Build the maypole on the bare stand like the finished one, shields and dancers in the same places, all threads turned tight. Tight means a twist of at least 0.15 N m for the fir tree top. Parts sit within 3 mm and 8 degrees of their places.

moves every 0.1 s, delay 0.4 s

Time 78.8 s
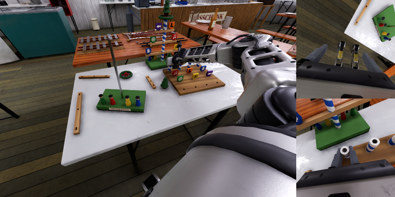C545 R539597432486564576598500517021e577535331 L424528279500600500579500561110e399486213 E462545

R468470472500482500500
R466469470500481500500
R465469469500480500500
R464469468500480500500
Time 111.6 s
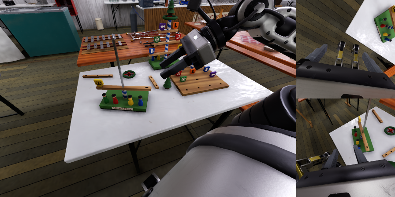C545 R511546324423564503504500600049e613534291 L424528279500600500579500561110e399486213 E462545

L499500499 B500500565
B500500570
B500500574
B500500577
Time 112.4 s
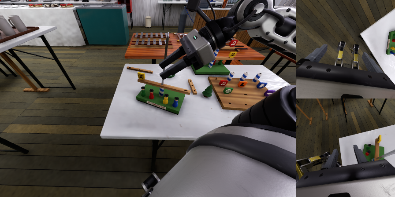C545 R511546324423564503504500600049e613534291 L424528279500600500579500561110e399486213 E462545

B500500572
B500500568
B500500563
B500500556
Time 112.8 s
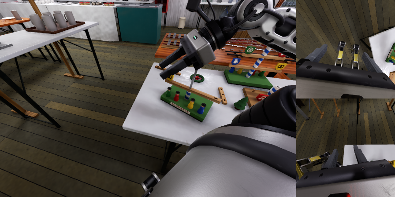C545 R511546324423564503504500600049e613534291 L424528279500600500579500561110e399486213 E462545

B500500549
B500500541
B500500533
R501500500 L501500501 B500500524
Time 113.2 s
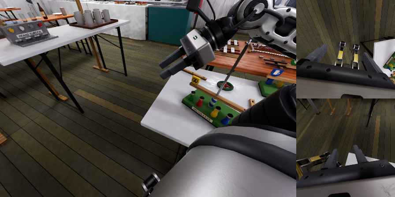C545 R511546324423564503504500600049e613534291 L424528279500600500579500561110e399486213 E462545

B500500514
R501500500 B499500505
B494500499
B485500495
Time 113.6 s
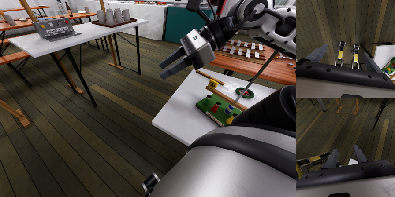C545 R511546324423564503504500600049e613534291 L424528279500600500579500561110e399486213 E462545

B475500493
L501499499 B465500491
B457501489
B449501487
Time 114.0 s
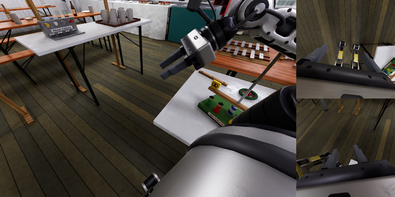C545 R511546323423564503504500600049e614534290 L424528279500600500579500561110e399486213 E462545

B443501485
B439501484
B436501483
R500500500 B434501482
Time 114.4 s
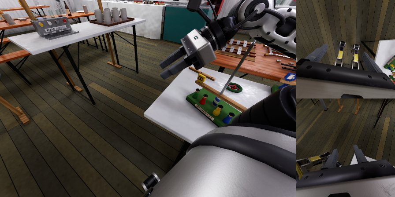C545 R511546324423564503504500600049e614534290 L424528279500600500579500561110e399486213 E462545

B434501482
B435501483
B438501483
B443501484
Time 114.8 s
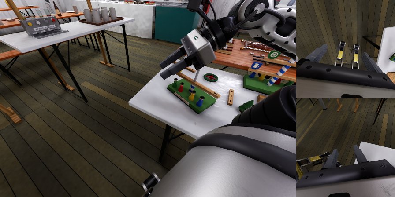C545 R511546324423564503504500600049e613534291 L424528279500600500579500561110e399486213 E462545

B448501486
B455500488
B463500490
B472500493
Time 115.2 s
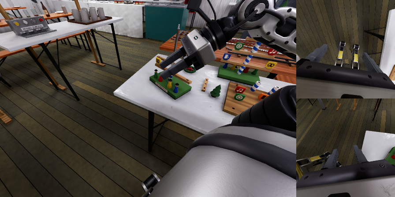C545 R511546324423564503504500600049e613534291 L424528279500600500579500561110e399486213 E462545

B482500495
B492500497
B499500495
B503500486
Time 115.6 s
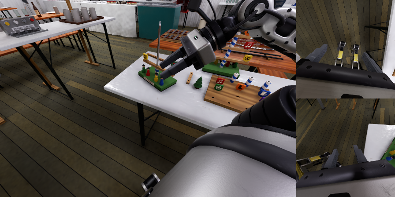C545 R511546324423564503504500600049e613534291 L424528279500600500579500561110e399486213 E462545

B506500472
L501500501 B508500458
R501500501 B510500448
B512499439
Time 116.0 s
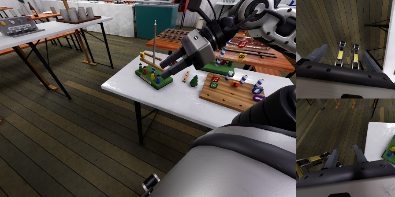C545 R511546324423564503504500600049e614534291 L424528279500600500579500561110e399486213 E462545

B514499432
B515499428
B514499427
B514499428
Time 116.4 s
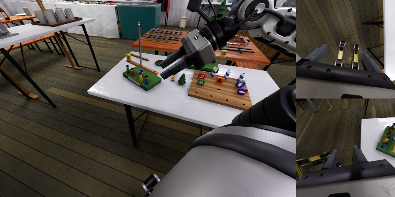C545 R511546324423564503504500600049e614535291 L425528280500600500579500561110e399486213 E462545

R501500499 L501500500 B514499432
B513499438
B511499446
R500500500 B508500456
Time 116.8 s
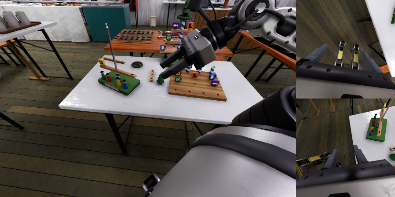C545 R511546324423564503504500600049e613535290 L424528280500600500579500561110e399486213 E462545

B506500468
R499500500 L499500499 B504500481
R499500500
R499500500 L499500499
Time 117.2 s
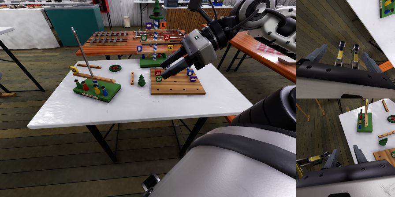C545 R511546324423564503504500600049e614535290 L425528280500600500579500561110e399486213 E462545

hold
hold
hold
R503503505499502499500
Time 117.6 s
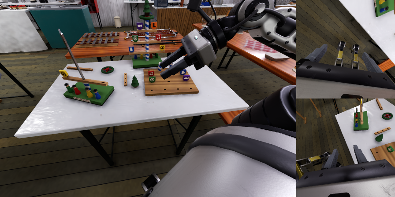C545 R511546324423564503504500600049e613534291 L424528279500600500579500561110e399486213 E462545

R507507513498506498500
R512513525497511497500
R517518534496515496500
R521522541495518495500
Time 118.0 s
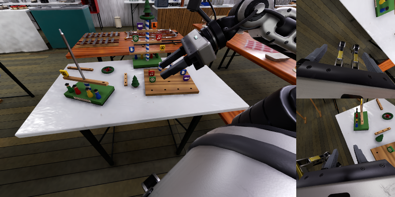C545 R511546325424565504505500600049e613534290 L424528279500600500579500561110e399486213 E462545

R524523544495520494513
R525524545495520494500e499497508
R525525546495520494500
R524525546495521494500
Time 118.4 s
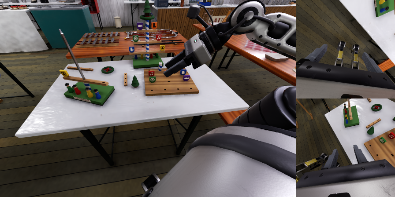C545 R518554339430570515526506596049e614532289 L424528279500600500579500561110e399486213 E462545

R525524545494521494500
R525524545494520494500
R525524545495520494500
R525524544495521494500
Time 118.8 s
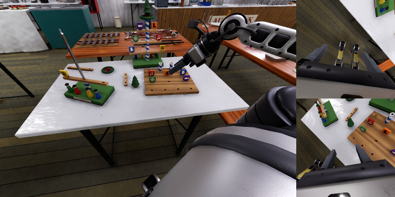C545 R529565359444577529555509583062e612530294 L424528279500600500579500561110e399486213 E462545

R525524544495521494500
R525524544495521494500
R525524543495520494500
R524523542494520494500
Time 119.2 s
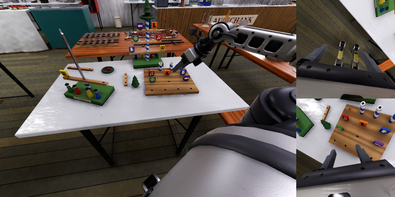C545 R541576379461585536579510561062e608529303 L424528279500600500579500561110e399486213 E462545

R523522541495520494500
R521520536496517494500
R517516530496514495500
R512511522497511497500e479502517
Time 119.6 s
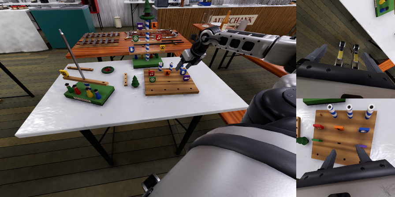C545 R552586398480591538594507533062e599532315 L424528279500600500579500561110e399486213 E462545

R507507514499507498500
R504503509500504499500
R502502504
hold
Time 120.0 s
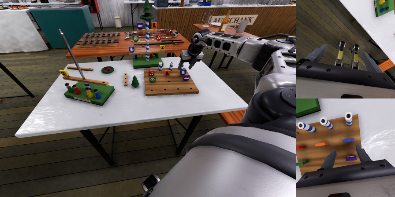C545 R560594411495594534599501511062e588535325 L424528279500600500579500561110e399486213 E462545

hold
hold
hold
hold
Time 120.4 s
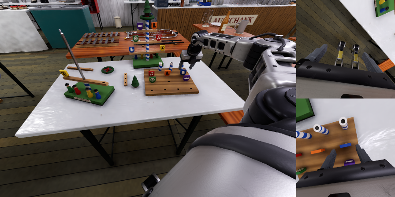C545 R561595413497594534600500507062e585535327 L424528279500600500579500561110e399486213 E462545

R500505502
R500511504
R499518506500500499500
R500521507
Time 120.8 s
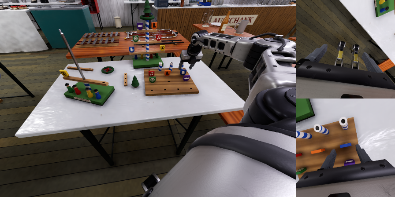C545 R561595413497594534600500507062e585535327 L424528279500600500579500561110e399486213 E462545

R499517507
R500511505
R500506502
R500504501
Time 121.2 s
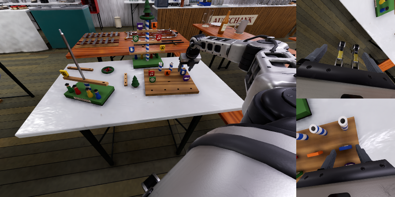C545 R561602416498594534600499507062e582538329 L424528279500600500579500561110e399486213 E462545

hold
hold
R500499500500500500460
R500500500500500500460
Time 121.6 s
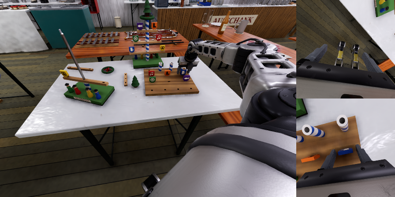C545 R561606417498594534600499507062e579539330 L424528279500600500579500561110e399486213 E462545

R500500500500500500460
R500500500500500500490
R500500500500500500490
R500500500500500500490
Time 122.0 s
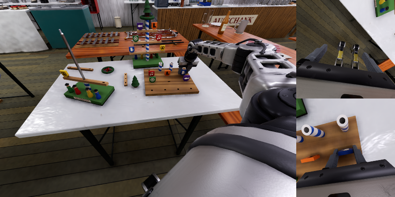C545 R561606417498594534600499507039e579539330 L424528279500600500579500561110e399486213 E462545

hold
hold
hold
hold
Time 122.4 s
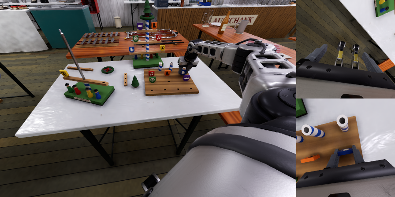C545 R561606417498594534600499507039e579539330 L424528279500600500579500561110e399486213 E462545

R500493500
R499485500
R497478498499501501500
R492475496
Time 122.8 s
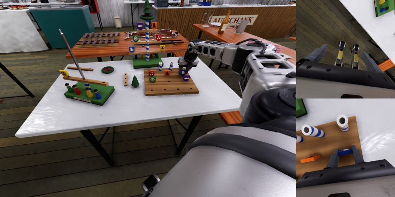C545 R561606417498594534600499507039e579539330 L424528279500600500579500561110e399486213 E462545

R481479491500502500500
R470485485500503500500
R460489481500504499500
R455490478500504499500
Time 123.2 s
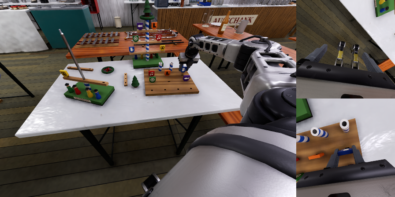C545 R559597416498594534600500507039e581536329 L424528279500600500579500561110e399486213 E462545

R453490477499504500500
R453489477499504500500
R453488477500504500500
R453487477500503500500e482494510
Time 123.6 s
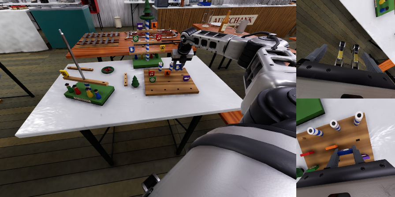C545 R543591408501594534600499501039e581535329 L424528279500600500579500561110e399486213 E462545

R454485477500503500500
R455483477500503499500
R455482478500503499500
R455483478
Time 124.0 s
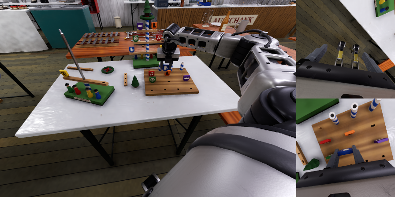C545 R522586398502594534600499496039e575533333 L424528279500600500579500561110e399486213 E462545

R454485477500502500500
R453487477500504500500
R453490477500504500500
R453493477500504500500e457494504
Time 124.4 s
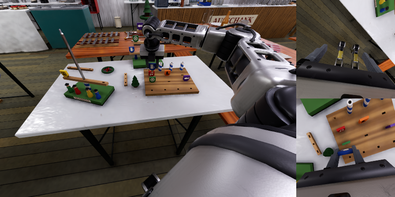C545 R502578388505594534600498492039e563531337 L424528279500600500579500561110e399486213 E462545

R452496477499504500500e455494501
R452499477499505500500e452496498
R452501478500505500500
R453501478501505500500
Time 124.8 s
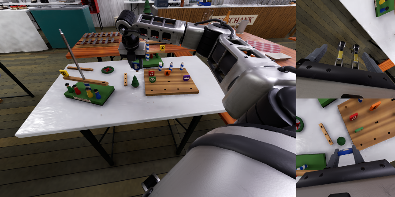C545 R481574378507594534599498485039e546529340 L424528279500600500579500561110e399486213 E462545

R458502480500505500500
R465503483500504499500
R475503488500503500500
R484502493
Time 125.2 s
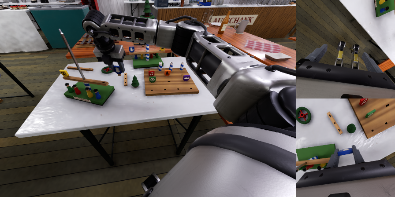C545 R459573367510594532597497478039e524528337 L424528279500600500579500561110e399486213 E462545

R491501496500501500500
R495501498
R498500499
hold
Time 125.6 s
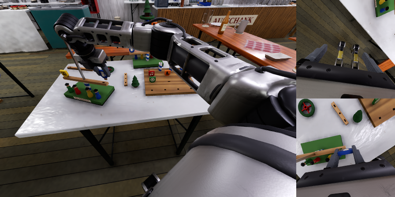C545 R448574362512594532596496473039e512528333 L424528279500600500579500561110e399486213 E462545

R500500500
hold
hold
R497503504500500499500
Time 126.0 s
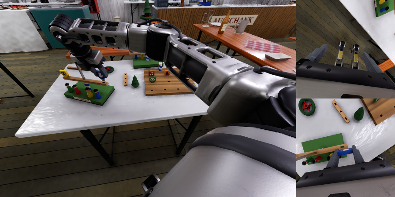C545 R446575361513594532596496472039e510528332 L424528279500600500579500561110e399486213 E462545

R494506507500500498500
R493509508
R494509508500499498500
R496508505
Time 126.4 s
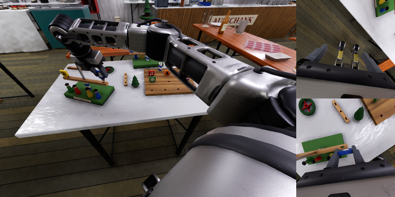C545 R446575362513594532596496472039e509528331 L424528279500600500579500561110e399486213 E462545

R498507501501500500500
R501507500501500502500
R502507499501500503500
R502508499500500504500
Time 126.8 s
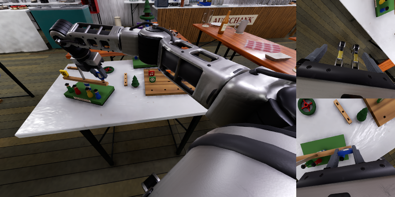C545 R443579365516594531596493473039e504530328 L424528279500600500579500561110e399486213 E462545

R501508499500500504500
R501506500
R501504500501500502500
hold
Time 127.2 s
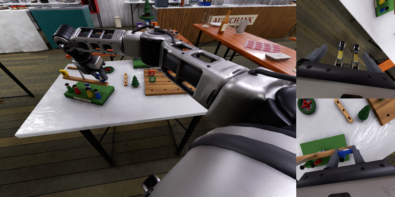C545 R444582365512594533596497473039e507532330 L424528279500600500579500561110e399486213 E462545

hold
hold
R500500500500500499510
hold
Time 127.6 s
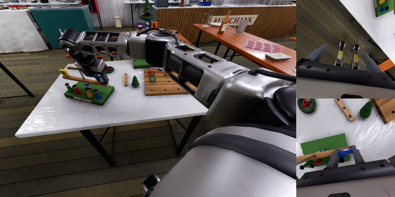C545 R444584364509594534596501473039e510533332 L424528279500600500579500561110e399486213 E462545

hold
hold
hold
hold
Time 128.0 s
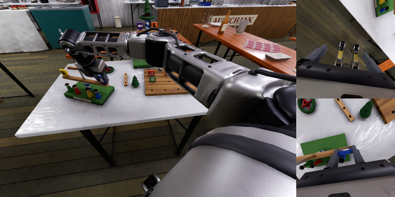C545 R444584365509594534596500473049e509533331 L424528279500600500579500561110e399486213 E462545

R500493497
R499485495
R500477494
R504471494501498500496
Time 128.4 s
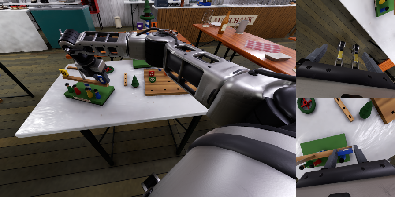C545 R444584365509594534596500473049e509533331 L424528279500600500579500561110e399486213 E462545

R515470500504493500500
R526473507507489499500
R535475514508488499500
R540478517509488499500
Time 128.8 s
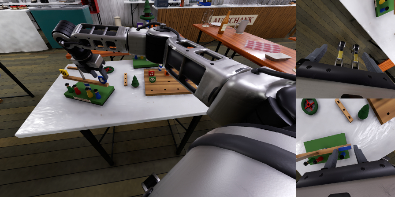C545 R444575362509593534597500474047e511528332 L424528279500600500579500561110e399486213 E462545

R544487521509491499500
R546496524508495498500
R547504526506498498500
R547509527505501499500
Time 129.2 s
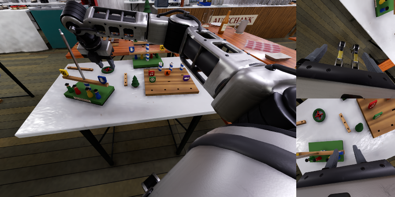C545 R459563367502588547600501492045e529523338 L424528279500600500579500561110e399486213 E462545

R547514527505504499500
R545517527504505499500
R544518527504504500500e535505493
R544518527504504500500
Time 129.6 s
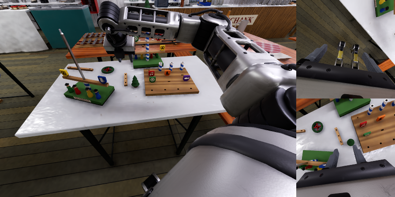C545 R480564379502583556600500496045e550525339 L424528279500600500579500561110e399486213 E462545

R544517527504504500500
R545518527504503499500
R545517527504502499500
R544516527504501500500
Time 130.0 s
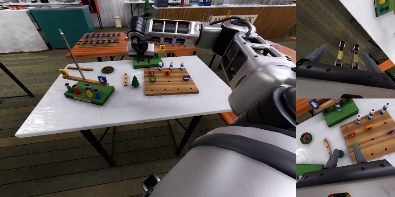C545 R500572391506579561599500490045e565528336 L424528279500600500579500561110e399486213 E462545

R545516527505500500500
R545516526505499500500
R545515526504498500500
R544514527504498499500
